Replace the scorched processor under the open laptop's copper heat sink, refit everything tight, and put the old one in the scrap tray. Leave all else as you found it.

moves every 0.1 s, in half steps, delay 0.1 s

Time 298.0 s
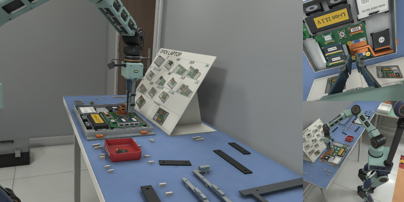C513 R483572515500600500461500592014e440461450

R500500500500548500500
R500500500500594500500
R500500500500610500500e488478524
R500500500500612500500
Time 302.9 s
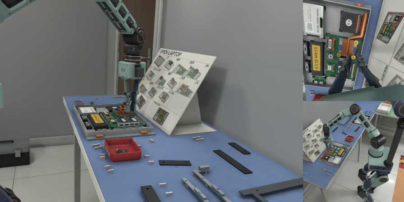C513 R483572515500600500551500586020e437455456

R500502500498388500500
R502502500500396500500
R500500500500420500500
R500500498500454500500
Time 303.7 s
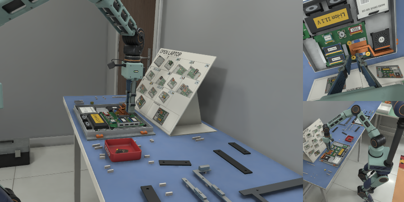C513 R483572515500600500461500592020e440461451

hold
hold
hold
hold
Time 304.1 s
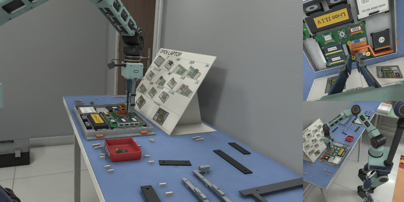C513 R483572515500600500461500592014e440461451

hold
hold
hold
R500500500500548500500e496494507
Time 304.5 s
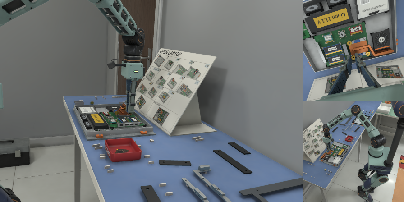C513 R483572515500600500461500592014e440461451

R500500500500594500500
R500500500500612500500
R500500500500610500500
R500500500500610500500
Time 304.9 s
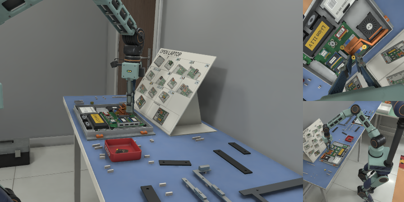C513 R483573515500600500535500594014e438456456

R500500500500610500500
R500500500500612500500e487482526
R500500500500610500500
R500500500500610500500
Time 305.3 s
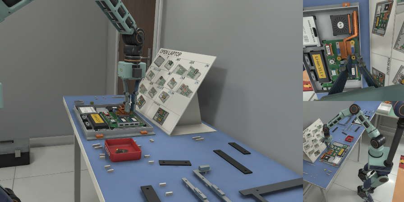C513 R483573515500600500593500537014e435452462

R500500500500610500500
R500500500500612500500
R500500500500610500500
R500500500500610500500
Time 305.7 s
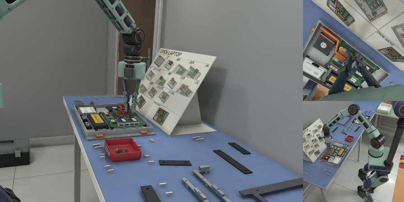C513 R483573515500600500594500465014e432449468

R500500500500608500500
R500500500502608500500e487492526
R500500500502612500500
R500500500502612500500
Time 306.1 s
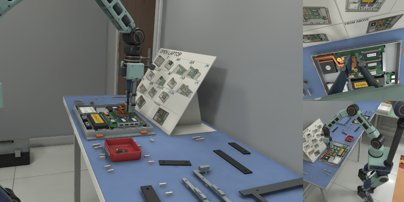C513 R483573515500600500528500404014e427447476

R500500502500610500500
R500500502500610500500
R500500502500612500500
R500500502502610500500
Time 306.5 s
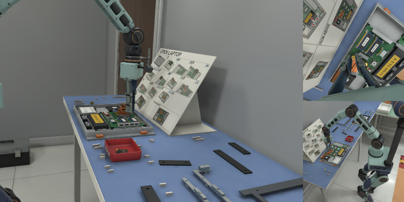C513 R483573515500600500447500415014e423446484

R500500502502604500500e488500524
R500500502500580500500
R500500502500546500510
R500500502500522500506
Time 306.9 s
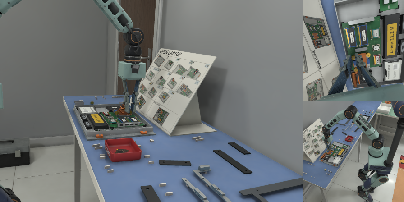C513 R483573515500600500410500456014e421446488

hold
hold
hold
hold
R500498500500452500500
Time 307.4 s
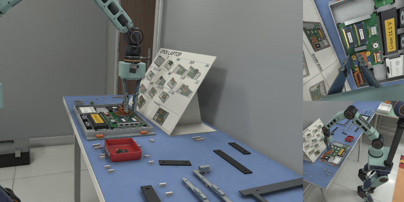C513 R483573515500600500408500462020e421446489

R500496500500406500500
R500496498500392500500
R500500500500390500500
R500500500500388500500
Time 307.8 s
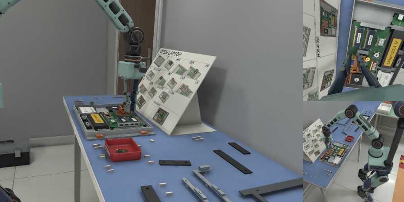C513 R483572515500600500450500413020e424445482

R500500500498390500500e520504464
R500500500498390500500
R500500500500388500500
R500502500500390500500
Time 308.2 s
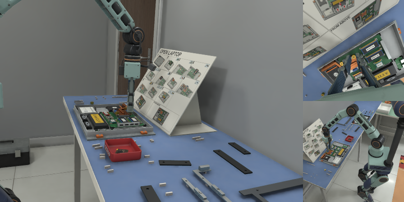C513 R483572515500600500531500405020e428447475

R500502500500392500500
R500500500500390500500
R500500498500390500500
R499500498500390500500
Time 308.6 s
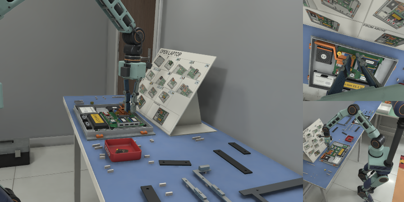C513 R483572515500600500591500459020e431449468

R500500500500390500500e518518463
R500500500500388500500
R500502500500390500500
R500500500498388500500
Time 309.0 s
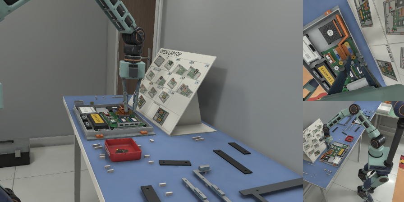C513 R483572515500600500592500540020e435453461

R500500500500390500500
R500500500500388500500
R500502500500388500500e517526467
R500502500500388500500
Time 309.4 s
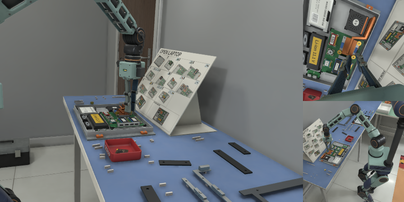C513 R483572515500600500532500595020e438457455

R500504498500396500500
R500504500500422500500
R498502501500454500500
R498502500500480500500
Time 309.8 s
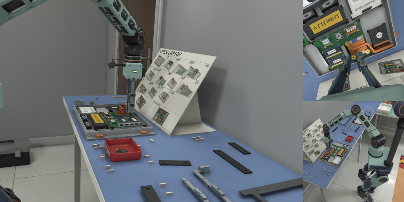C513 R483572515500600500466500594020e440461451

R499502498500494500500
hold
R500502500500500500480
hold
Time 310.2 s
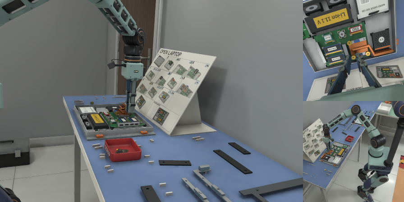C513 R483572515500600500461500592020e440461450

hold
R500500500
hold
hold
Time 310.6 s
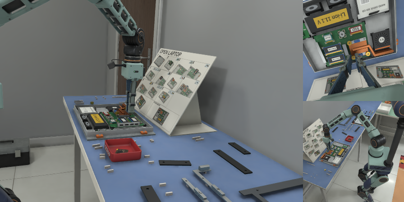C513 R483573515500600500461500592014e440461450

hold
hold
R500500500500548500500
R500500500500596500500e491482518
R500500500500614500500
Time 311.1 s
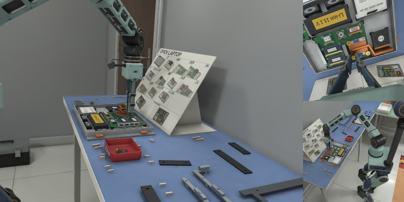C513 R483573515500600500484500599014e439459452

R500500500500614500500
R500500500500612500500
R500500500500612500500
R500500500500614500500
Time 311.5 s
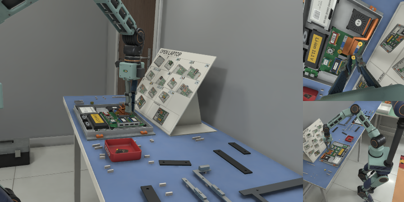C513 R483573515500600501564499577014e436454459

R500500500500614502500e486484531
R500500500500612502500
R500500500500612502500
R500500500500614502500
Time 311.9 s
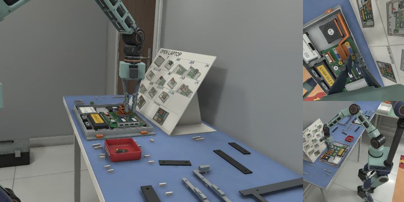C513 R483573515500600501600500503014e432450466

R500500500500616500500e486488531
R500500500498612500500
R500500500500614500500
R500500502500614500500
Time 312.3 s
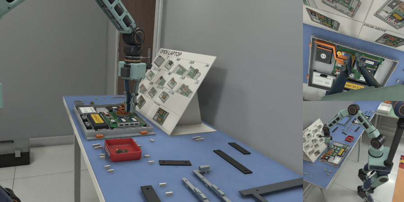C513 R483573515500600501568501426014e429447473

R500500502500614502500
R500500502500612502500
R500500502500614500500
R500500502498612500500
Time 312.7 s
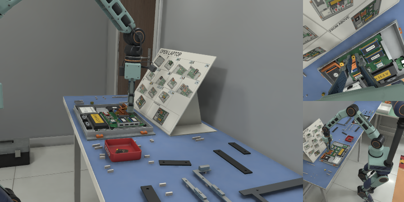C513 R483573515499600501488501401014e425446480

R500500502500608500500e486498530
R500500502500580500500
R500500502500548500500
R500500502500524500500
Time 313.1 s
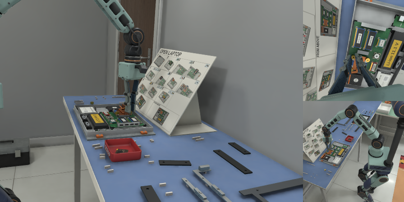C513 R483573515500600500429500430014e423446485

hold
hold
R500500502500536500500
R500500502500564500500
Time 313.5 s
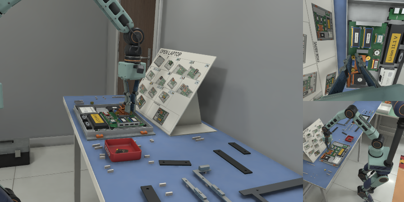C513 R483573515500600500422500437014e422446487

R500500502500548500500
R500500500500520500500
hold
hold
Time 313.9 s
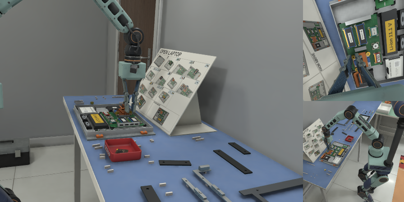C513 R483573515500600500408500461014e421446489

R500500500500502500510
R500500500500500500508
hold
hold
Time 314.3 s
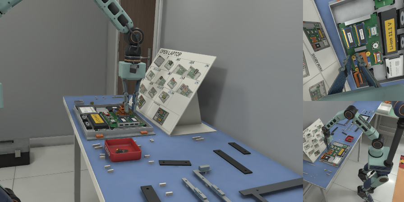C513 R483573515500600500408500461022e421446489

hold
hold
R500488502500488500500
R494476507500470500500
R478472521500444500500
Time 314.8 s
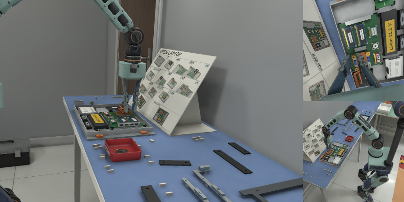C513 R483571516500600500411500455022e420444488

R459476539500420500500
R444484558500412500500
R433492568500414500500
R430498573500412500500
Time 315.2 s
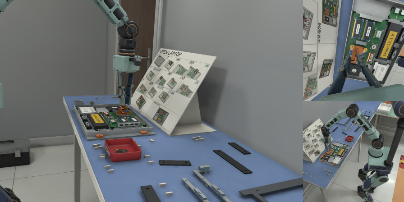C513 R473567525500600500450500414022e416440487

R428500570500406500500e490496506
R429500568500404500500e494500507
R431500567500406500500e495502511
R430500571500406500500e498504516
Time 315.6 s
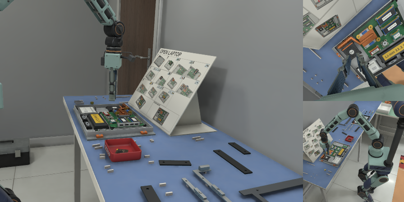C513 R458566540500600500519500402022e414440490

R433502569500408500500
R430502571500408502500
R428506570500408502500
R439516561500408500500
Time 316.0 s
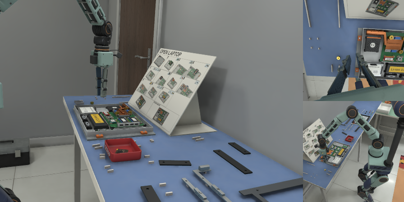C513 R445567554500600500572500431022e414441493

R453528548500410500500
R472530530502424500500
R488528514502446500500
R495518503502470500500
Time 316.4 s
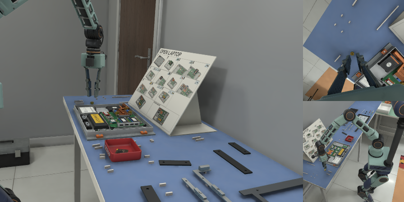C513 R434572565500600500600500493022e417448499

R498508501500488500500
R500502500500496500500
hold
hold
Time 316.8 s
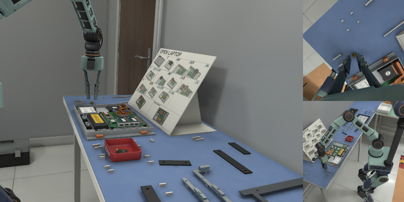C513 R434574565500600500600500503022e417448499

hold
hold
R500512500
R500524500
R500526502
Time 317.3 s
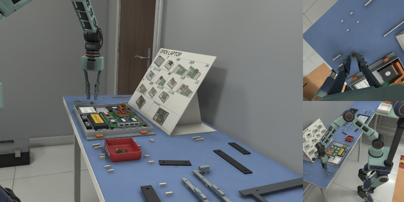C513 R434576565500600500600500503022e418450500

R500518502
R500508500
hold
R500500500500500500478
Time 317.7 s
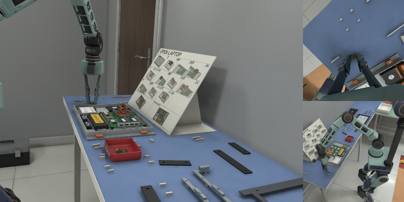C513 R434579565500600500600500503022e418451501

hold
hold
hold
hold
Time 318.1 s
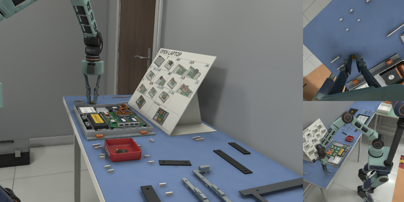C513 R434579565500600500600500503015e418451501

hold
hold
hold
R500486498500492500500
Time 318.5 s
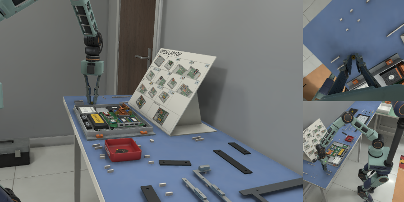C513 R434579565500600500600500503015e418451501

R503468495500480500500e504488478
R513446483500458500500e509480457
R525436467500434500500e515474442
R541450444500424500500e522478429
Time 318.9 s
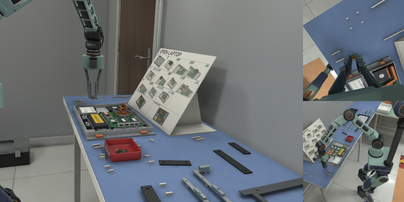C513 R436569562500600500594500534015e420446492

R556474426498426500500e528488424
R563490415498428500500
R563496415500430500500
R563500417500432500500
